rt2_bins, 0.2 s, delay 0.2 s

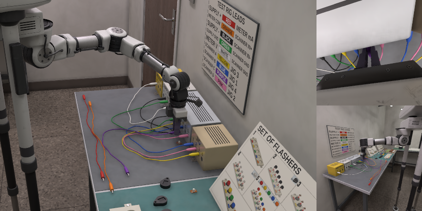R 684 -305 46, 0 -1 -100, -35 -94 1, 10. Base. Camera -253 -1430 946, 53 71 -47, 82 -58 5

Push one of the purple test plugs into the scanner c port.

0 134 126 128 128 126 128 255 128 128 128
